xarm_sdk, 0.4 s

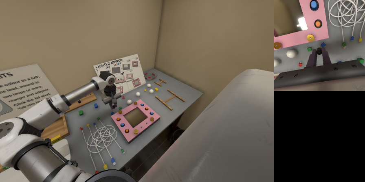R 663 -186 83, 1 1 -100, -1 100 1, 18. Base. Head -38 40. Camera 237 -52 575, 60 -47 -65, -62 -79 0
arm.set_servo_cartesian([662.8, -185.9, 82.8, 179.4, 0.8, -179.5])
arm.set_gripper_position(139)
base.move(0.0, 0.0, 0.0)
head.move(-38.1, 40.5)

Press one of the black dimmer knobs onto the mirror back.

arm.set_servo_cartesian([552.5, -219.2, 82.9, 180.2, 0.3, -179.5])
arm.set_gripper_position(72)
base.move(-0.1, 0.0, 0.0)
